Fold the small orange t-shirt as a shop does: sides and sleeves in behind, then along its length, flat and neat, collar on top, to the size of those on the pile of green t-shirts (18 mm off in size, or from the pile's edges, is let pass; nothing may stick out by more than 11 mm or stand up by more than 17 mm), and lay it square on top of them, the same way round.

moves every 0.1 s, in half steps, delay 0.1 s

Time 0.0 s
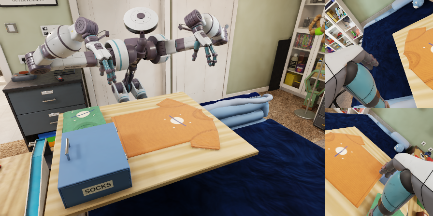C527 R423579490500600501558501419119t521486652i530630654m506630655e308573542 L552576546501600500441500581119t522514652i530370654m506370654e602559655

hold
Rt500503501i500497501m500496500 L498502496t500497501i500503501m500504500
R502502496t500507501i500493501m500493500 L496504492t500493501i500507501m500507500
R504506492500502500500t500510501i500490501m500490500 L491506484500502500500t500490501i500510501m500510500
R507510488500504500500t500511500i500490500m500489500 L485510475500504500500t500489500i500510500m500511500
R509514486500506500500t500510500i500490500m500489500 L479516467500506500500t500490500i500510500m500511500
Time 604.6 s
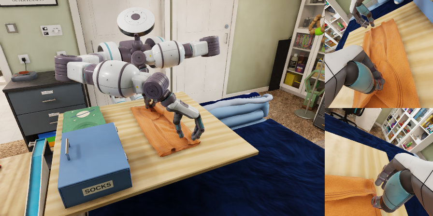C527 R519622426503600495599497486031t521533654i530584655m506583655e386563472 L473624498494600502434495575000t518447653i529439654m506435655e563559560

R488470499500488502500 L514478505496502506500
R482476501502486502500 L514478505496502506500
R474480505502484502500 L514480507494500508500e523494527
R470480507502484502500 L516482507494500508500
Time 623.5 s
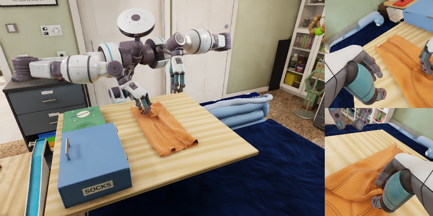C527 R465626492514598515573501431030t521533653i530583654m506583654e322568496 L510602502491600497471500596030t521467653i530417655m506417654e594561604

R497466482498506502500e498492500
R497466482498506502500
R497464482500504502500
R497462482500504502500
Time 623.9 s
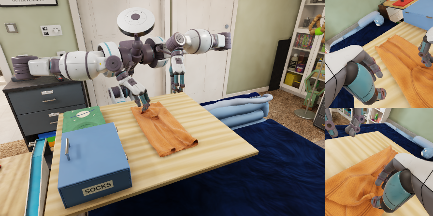C527 R464619488513598514570500429030t521533653i530583654m506583654e322567496 L510602502491600497471500596030t521467653i530417655m506417654e594560604

R497464482498504502500
R497466482498506502500
R497472486
R498480490
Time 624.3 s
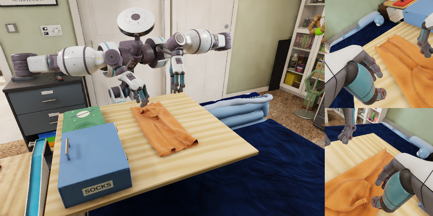C527 R464612484513598512568501426030t521533653i530583654m506583654e322564497 L510602502491600497471500596030t521467653i530417655m506417654e594560604

R500490494
hold
R500500500
hold
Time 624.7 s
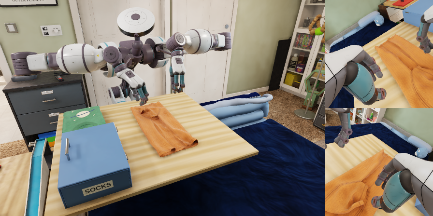C527 R463609483513598512567501426030t521533653i530583654m506583654e322563497 L510602502491600497471500596030t521467653i530417655m506417654e594560604

Rt500503500i500499500m500499500
R506504500t500506500i500496500m500496500
R516508501498498502500t500506500i500496500
R526516503496494504500t500505500i500495500m500496500
R532520503496490504500t500505500i500495500m500496500e533498477
R532526505496488504500t500505500i500495500m500496500e533502477
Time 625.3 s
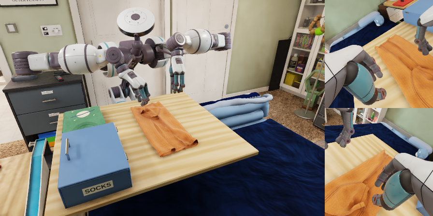C527 R466611483511599511569501427020t521539653i530579655m506579654e325562495 L510602502491600497471500596030t521467653i530417655m506417654e594560604

R528528505496488504500t500505500i500495500m500496500e529496481
R524528505496490504500t500505500i500495500m500496500e525498483
R520528505494490502500t500505500i500495500m500496500e523500487
R512532505494488502500t500505500i500495500m500495500e512502493
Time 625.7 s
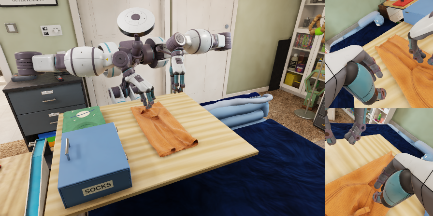C527 R472616484507599509574501433008t522545654i530573655m506574654e332561490 L510602502491600497471500596030t521467653i530417655m506417654e594560604

R506534502496488504500t500505500i500495500m500495500e508510492
R502534504498490502500t500504500i500495500m500495500e504510496
R498534506498492502500i500496500m500495500e500510498
R498528506498494502500t500505499i500497499m500499500e498510498
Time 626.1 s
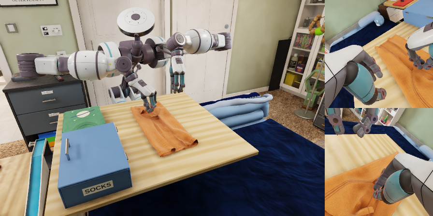C527 R474623485504600507580500440000t522550654i530567655m506568654e334563489 L510602502491600497471500596030t521467653i530417655m506417654e594560604

R498520504498496500500t501511496i500492497m500498499
Rt500505498i500496498m500500499
R500504502i500497499
Rt500504499
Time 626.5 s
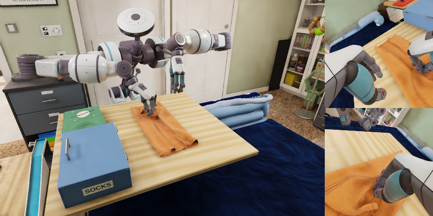C527 R473628486504600505581500442000t521552653i530566655m506566654e334564489 L510602502491600497471500596030t521467653i530417655m506417654e594560604

Rt502514496i499490497m500497499
Rt503524491i499484494m500494498
R498500500t504528488i499480491m500493497
R496500502t504527488
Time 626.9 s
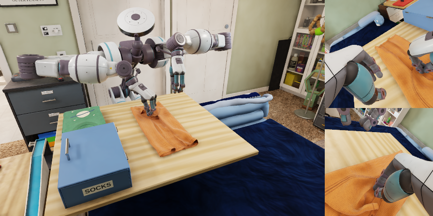C527 R473628486504600505581500442000t521554653i530566655m506564653e334564488 L510602502491600497471500596030t521467653i530417655m506417654e594560604

R492500504500498500500m501494497
R488500505i494485493m501494497
R484502507500498500500
R482502509500498500500
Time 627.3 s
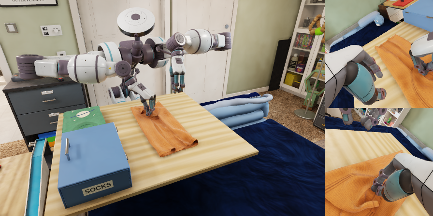C527 R472628487504600505582500443000t520559651i534562654m506564653e332565489 L510602502491600497471500596030t521467653i530417655m506417654e594560604

R479502511500496500500i498483492
R479504511
R479504511502498500500
R480502509502498500500
